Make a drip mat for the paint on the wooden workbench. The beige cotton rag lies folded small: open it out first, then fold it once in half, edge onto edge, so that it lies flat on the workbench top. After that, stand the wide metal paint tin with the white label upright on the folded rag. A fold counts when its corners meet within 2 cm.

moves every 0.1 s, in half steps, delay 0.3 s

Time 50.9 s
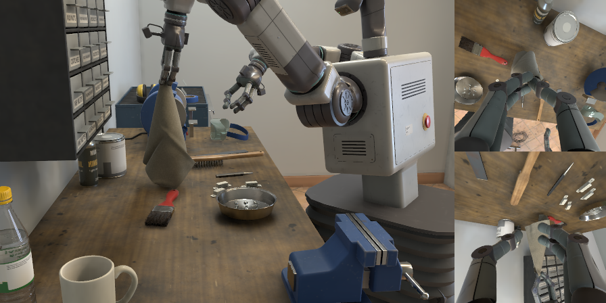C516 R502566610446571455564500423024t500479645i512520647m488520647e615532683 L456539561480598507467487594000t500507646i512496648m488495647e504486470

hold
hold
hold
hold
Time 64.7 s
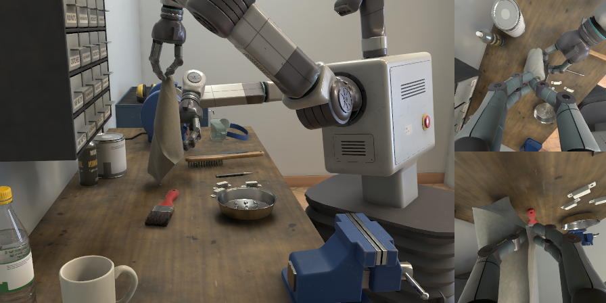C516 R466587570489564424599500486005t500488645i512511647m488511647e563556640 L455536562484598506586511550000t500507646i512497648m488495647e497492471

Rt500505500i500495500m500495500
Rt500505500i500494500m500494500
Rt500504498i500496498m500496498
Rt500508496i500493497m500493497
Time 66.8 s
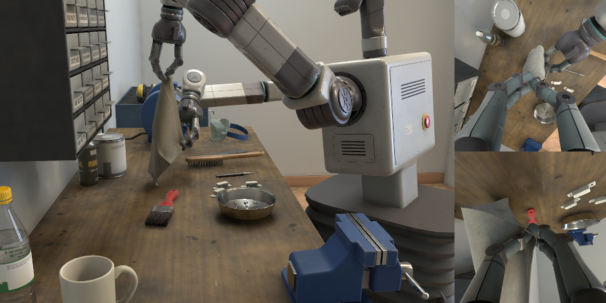C516 R466587570489564424599500486000t500495646i512504647m488505648e563556640 L455536562484598506585511551000t500507646i512497648m488495647e497492471

R521464496508510502500 L507498475507464506500
R519466496508512502500 L505500475507464506500
R521466496508512502500 L505500476507464504500
R521464496508510502500 L505500476507462504500
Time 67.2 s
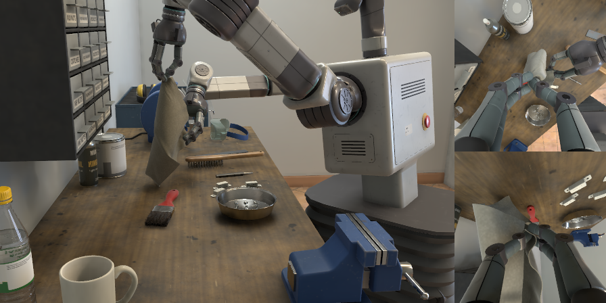C516 R469581569484568428598501479000t500495646i512504647m488505648e565552645 L456536558480598507573510568000t500507646i512496648m488495647e498493467

R521464496508510502500 L507500477507462504500
R521466496508510502500 L507498477507464506500
R521466496508512502500 L505500476507464506500
R521466498508512502500 L505500476507464504500
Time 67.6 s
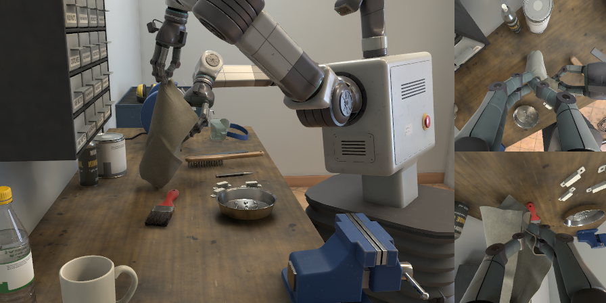C516 R472575568477572434596504471000t500495646i512504647m488505648e568545650 L456537553475597506551508585000t500507646i512496648m488495647e500495461

R521464496508512502500e509454506 L505500475507462504500
R519466496508510502500 L507498477507464506500
R519466496508510502500 L507500477505464505500
R521466496510512502500 L505500476505464503500
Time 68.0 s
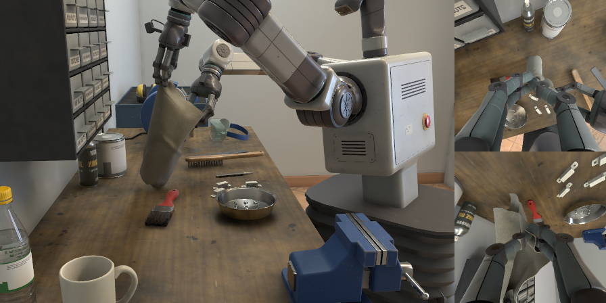C516 R476567567470575442592507462000t500495646i512504647m488505648e572535654 L456538547470595504523503597000t500507646i512496648m488496647e504496456

R521466496510512502500 L505500476507464504500
R521466496508512502500 L507500477507464506500
R521464496508512502500 L507500475507462506500
R521464496508510502500 L505498476507462504500
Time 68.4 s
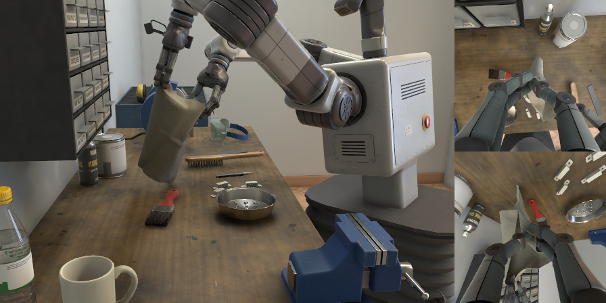C516 R479562567465578448589511456000t500495646i512504647m488505648e574528654 L457539542467595501500499600000t500507646i512496648m488496647e505497454

R521466496508510502500 L505498476507464504500
R521466496508512502500 L505500476507464506500
R519466496508512502500 L507500477507464506500
R519466496508510502500 L507500477507464504500e504504493
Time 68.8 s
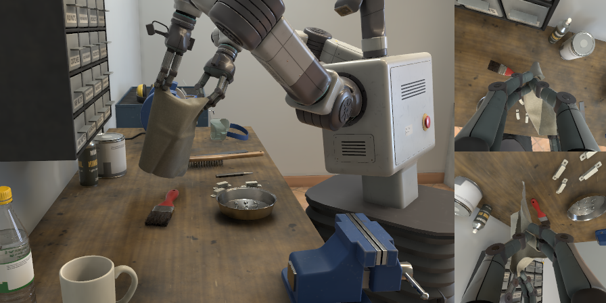C516 R483555566460581456585515450000t500495646i512504647m488505648e577518654 L457539537465594497473493596000t500507646i512496648m488496647e508497451

R521466496508510502500 L505498476507462504500
R521464496510512502500 L503500476507462504500
R519466496508512502500 L505500476507464506500
R520468494508510502500 L506500479507466506500
